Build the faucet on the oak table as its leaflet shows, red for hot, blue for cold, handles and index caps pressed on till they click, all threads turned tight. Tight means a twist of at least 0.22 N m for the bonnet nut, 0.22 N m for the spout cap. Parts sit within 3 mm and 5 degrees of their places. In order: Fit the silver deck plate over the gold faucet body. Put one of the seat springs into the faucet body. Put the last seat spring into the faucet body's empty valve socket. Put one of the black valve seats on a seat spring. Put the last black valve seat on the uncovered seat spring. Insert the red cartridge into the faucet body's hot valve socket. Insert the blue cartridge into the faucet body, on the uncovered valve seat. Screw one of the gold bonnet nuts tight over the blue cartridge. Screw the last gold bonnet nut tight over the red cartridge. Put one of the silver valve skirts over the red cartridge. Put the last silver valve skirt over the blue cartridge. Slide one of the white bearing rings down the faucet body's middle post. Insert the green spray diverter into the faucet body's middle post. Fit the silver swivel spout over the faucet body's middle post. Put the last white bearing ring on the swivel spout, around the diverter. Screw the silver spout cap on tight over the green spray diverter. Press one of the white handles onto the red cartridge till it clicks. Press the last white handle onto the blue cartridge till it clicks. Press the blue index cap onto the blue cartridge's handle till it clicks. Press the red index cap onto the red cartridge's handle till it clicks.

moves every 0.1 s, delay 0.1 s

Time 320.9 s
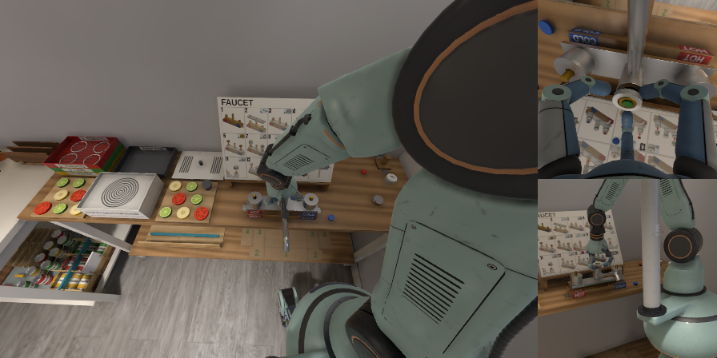C556 R506642329513596525409501542046t500467634i523514632m471516634e529513272

R500502500i526514512
R499503500t500499501i526514510
Ri504501498
R499498500i488493493
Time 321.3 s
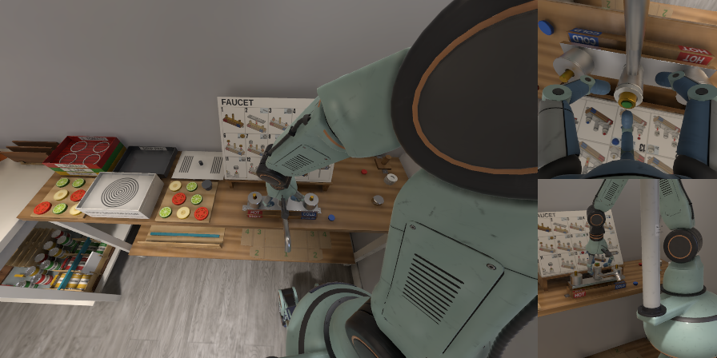C556 R506642329514596525409502542066t500466636i546526644m470517636e529513272

Ri485492493
Rt500499500
hold
hold
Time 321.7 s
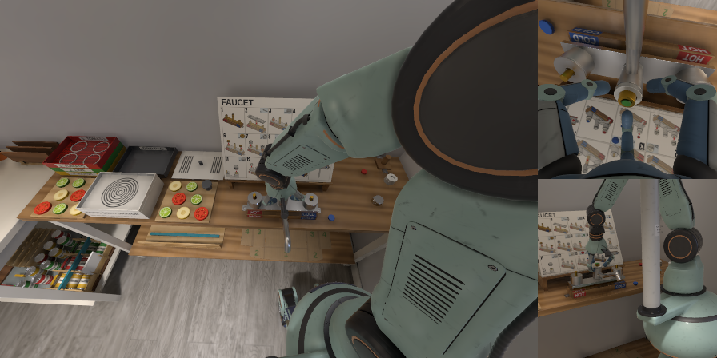C556 R506642329514596526409502542055t500465636i531518637m470517636e529513272

R500496499
R500490499
R500483500
R500478500
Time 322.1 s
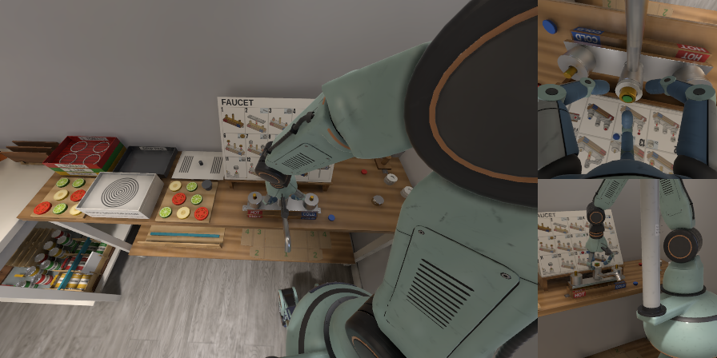C556 R506639329514596526409502542055t500465636i531518637m470517636e530512270

R500481500
R500487500
R499493501
hold
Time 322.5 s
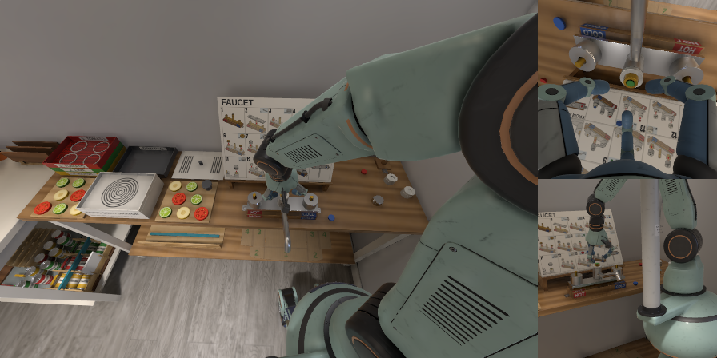C556 R506631329514596526409502542055t500465636i531518637m470517636e534510265

R500501500
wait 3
Rt500498502i501501501m498501502
Rt500488508i510506507m489506508
Rt500471512i525514512m475515512
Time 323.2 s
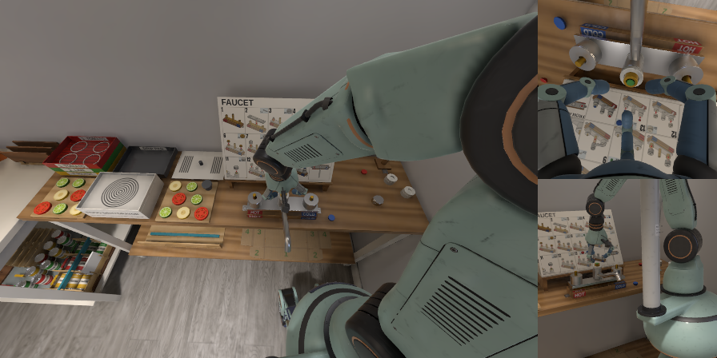C556 R506631329514596526409502542055t500464636i531518637m469517636e534510265

Rt500465509i531517509m470518509
Rt500470503i529516503m472517503
Rt500481499i518510499m482510499
hold
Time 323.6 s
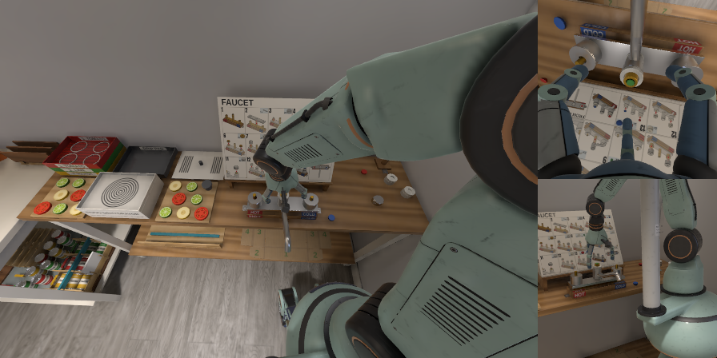C556 R506632329514596526409502542128t500428648i562536648m438536648e534510265

Rt500496499
hold
R504500500500498500500t500512500i490494500m510494500
R510501500499495500500
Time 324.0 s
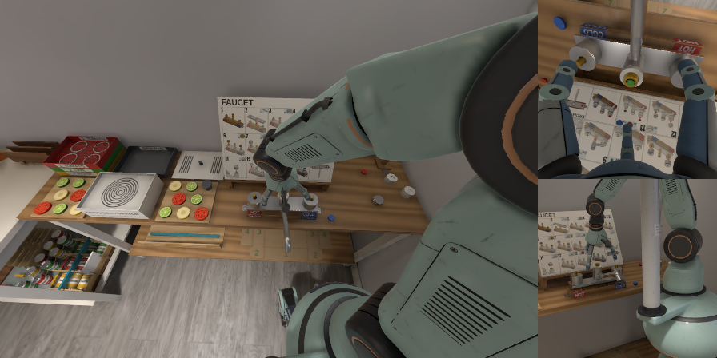C556 R506632329514596526409502542142t500418647i571541647m429541647e534510265

R521503499497491499500t500511499i491495499m509495499
R534504498495486498500t500506499i492496499m509495499
R544505498494482498500t500505500i491495500m510495500
R550507499493480498500t500505500i490495500m511494500
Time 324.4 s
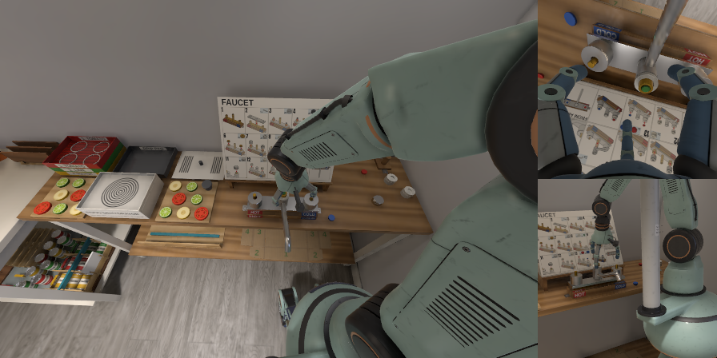C556 R515633328512596523405505529119t500432647i559534647m442533647e537509263

R552509501493479498500t500506500i490494500m511494500
R552512503494479498500t500507500i491495500m510494500
R551514505494481498500t500508500i490494500m510494500
R551515506495481499500t500508500i490494500m510494500
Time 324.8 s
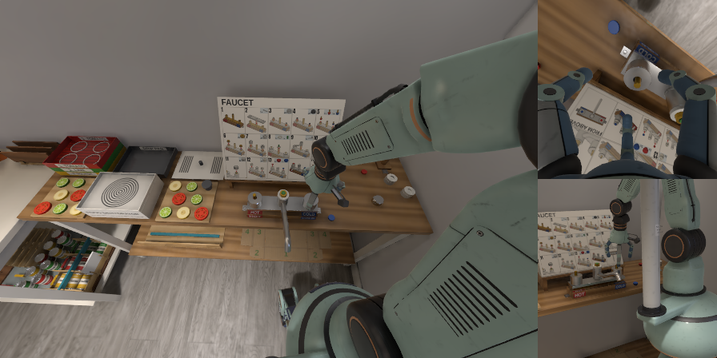C556 R537637329508598517400508498095t500440647i547527647m455526647e542509264

R550516507495481499500t500508500i490494500m510494500
R550516508495482499500t500509500i490494500m510494500
R550517509495482499500t500508500i494497500m504498500
R550518509495481500500t500511500i495497500m504497500
